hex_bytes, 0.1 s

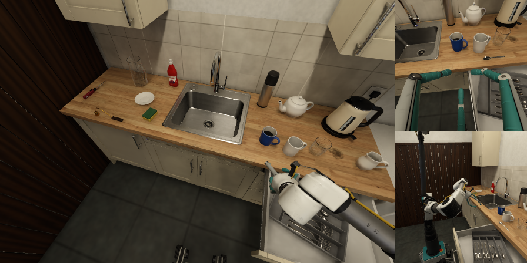R 329 681 315, 23 72 66, 64 40 -66, 57, tips 0 -35 200, 30 17 200, -30 17 200. Base. Head 11 52. Camera 1766, -1 78 62, 100 1 0

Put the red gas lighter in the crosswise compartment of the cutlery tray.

800800800800800800AC580080080080080080080080080089B94C842800800
